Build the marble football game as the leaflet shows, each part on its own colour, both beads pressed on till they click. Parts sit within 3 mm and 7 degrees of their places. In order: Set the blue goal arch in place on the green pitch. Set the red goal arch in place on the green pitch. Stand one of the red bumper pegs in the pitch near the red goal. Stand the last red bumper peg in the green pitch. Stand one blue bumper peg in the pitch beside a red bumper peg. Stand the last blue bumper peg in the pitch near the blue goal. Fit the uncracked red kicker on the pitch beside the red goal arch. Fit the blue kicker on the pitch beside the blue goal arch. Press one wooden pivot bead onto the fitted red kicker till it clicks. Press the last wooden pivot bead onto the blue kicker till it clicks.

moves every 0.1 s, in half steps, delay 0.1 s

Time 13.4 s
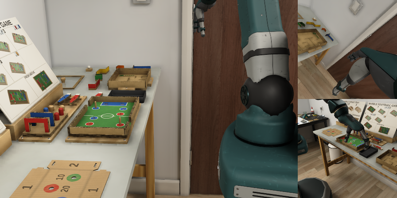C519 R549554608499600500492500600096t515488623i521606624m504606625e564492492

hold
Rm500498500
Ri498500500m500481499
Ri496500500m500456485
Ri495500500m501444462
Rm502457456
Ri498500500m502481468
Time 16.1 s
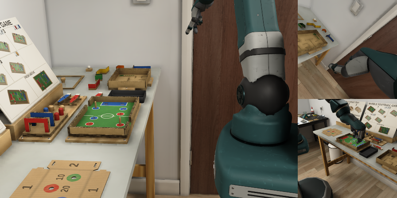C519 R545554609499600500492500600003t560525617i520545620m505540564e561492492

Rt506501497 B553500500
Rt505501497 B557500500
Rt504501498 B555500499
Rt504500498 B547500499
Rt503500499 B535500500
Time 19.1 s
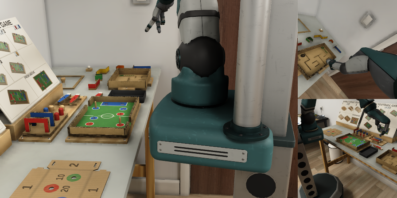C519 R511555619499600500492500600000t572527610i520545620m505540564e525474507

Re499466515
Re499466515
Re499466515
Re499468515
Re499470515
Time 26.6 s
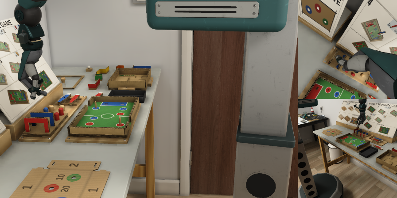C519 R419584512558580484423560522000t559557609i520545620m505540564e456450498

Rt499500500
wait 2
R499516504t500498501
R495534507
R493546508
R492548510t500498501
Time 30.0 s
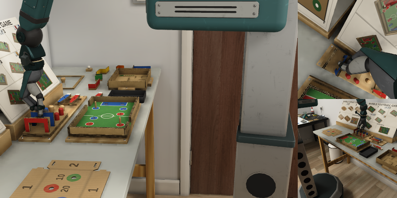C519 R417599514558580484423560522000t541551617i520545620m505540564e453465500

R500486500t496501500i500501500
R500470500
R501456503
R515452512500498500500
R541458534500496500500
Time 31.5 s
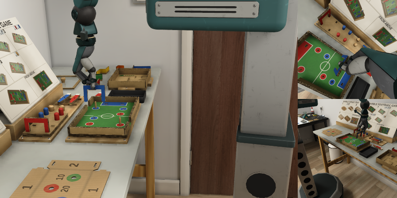C519 R456587545558580486422560519000t541551617i520546620m505540564e475448523

R551524540
R527530520
R507528505
R500514500
hold
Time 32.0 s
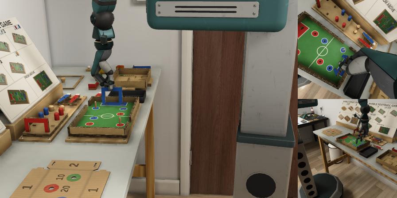C519 R468593553559580486422560518000t541551617i520546620m505540564e481453530

R500500500
hold
hold
hold
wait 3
R502502513500502500500
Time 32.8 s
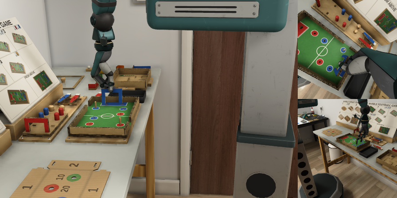C519 R468594553558580487422560518000t541551617i520546620m505540564e481453530

R503502527500504500500
R506504532500504500500
R504506529500504500500
R503510522500504500500
R503512514
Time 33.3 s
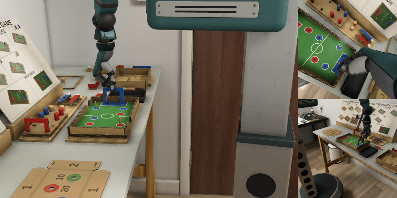C519 R468594559558580485423560521000t541551617i520546620m505540564e483456533

R502512507
R501510503
R499506502
hold
hold
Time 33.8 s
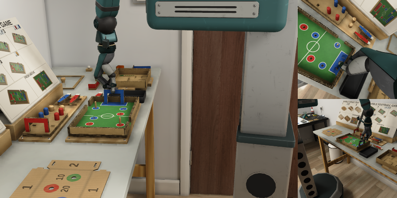C519 R469597561558580484423560521000t541551617i520546620m505540564e483459534

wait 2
R499502496
R499506491
R497510490
R498510493
R499506496500498500500
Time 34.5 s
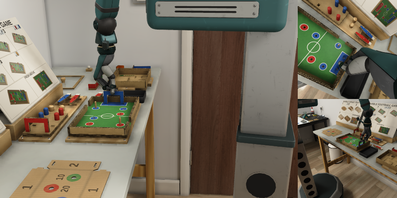C519 R468598560558580484423560521000t541551617i520546620m505540564e483460534

R501502498
hold
hold
Rt502494502
hold
Rt502494502
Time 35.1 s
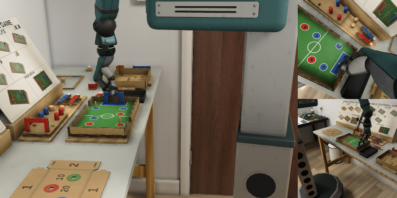C519 R468599559558580485423560521000t542549617i520545619m505540564e483460534

Rt502496501
Rt503498500i500499500
Rt504501499i500499500
Rt500502500
Rt500502500
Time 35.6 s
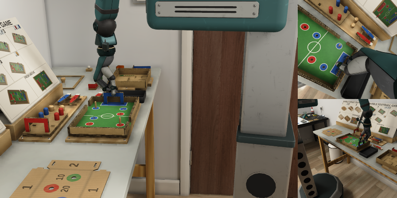C519 R468599559558580485423560521000t547545618i520545620m505540564e483460534

Rt500502500
Rt500501500
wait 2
R499492502t505500499
R500484500
R494470494
R483462481t504500499
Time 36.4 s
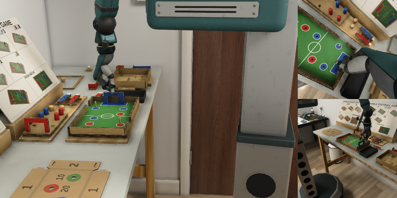C519 R468597559558580485423560521000t550547617i520545619m505540564e483459533

R461474456t504501498
R440490431t504501498
R427498420t504501498
R425500420
R429500421t502500499
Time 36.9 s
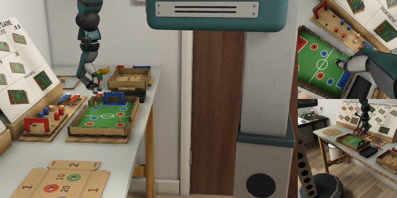C519 R454592544558580485423560521000t556548615i520545619m505540564e474453525

R429500421
R427500418t501500500
R427500418
R429500421
R429500421
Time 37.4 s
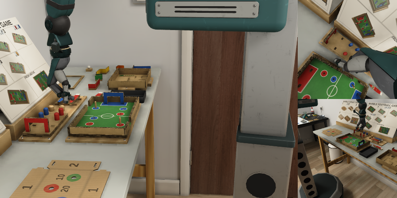C519 R435592523558580485423560521000t558548615i520545619m505540564e461453509

R429500421
R432502424500502500500
R449508441
R467512462
R483508483
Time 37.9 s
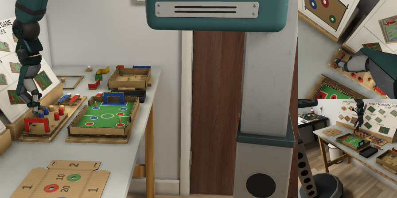C519 R418593504558580484423560521000t558548615i520545619m505540564e452457495

hold
R500500500
hold
Rt493508498
Rt498508496
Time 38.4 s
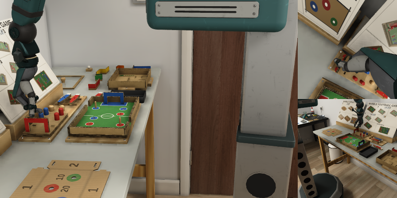C519 R417594503558580484423560521000t558548615i520545619m505540564e451458493

Rt498507496
Rt499504498
Rt499502499
hold
Rt499500500
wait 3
R497510501t500498501
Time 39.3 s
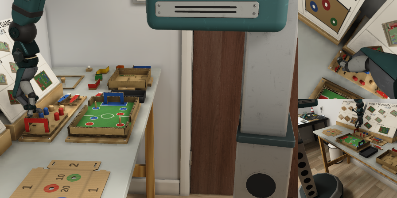C519 R417594503558580484423560521000t553556611i520545619m505540564e451458493

R496522501
R496524501
R498520499t500498501
R500512500
hold
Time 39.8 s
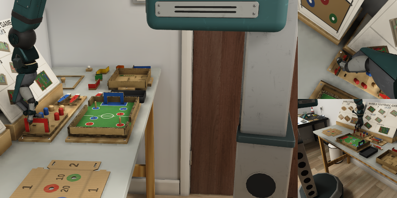C519 R416599503558580484423560521000t553554612i520545619m505540564e450463493

hold
hold
Rt496499502
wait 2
Rt496499501
Rt496499501
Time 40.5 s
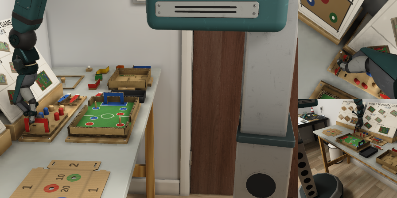C519 R416599503558580484423560521000t549553614i520545619m505540564e450463493

Rt496500501
Rt496501501
Rt496501501
Rt496500501
Rt496499501i500501500
